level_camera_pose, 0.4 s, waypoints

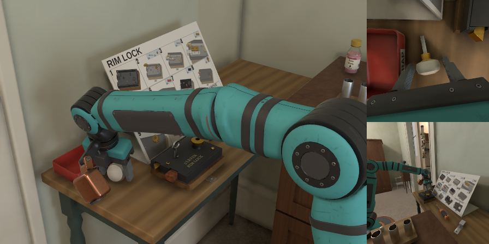R -165 701 960, 11 95 28, 93 0 -38, 64. Base. Camera 725, 0 50 87, 100 -1 0
R459675490511595528593500462064 B500500500

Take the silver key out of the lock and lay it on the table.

R460657489511597523590500457052
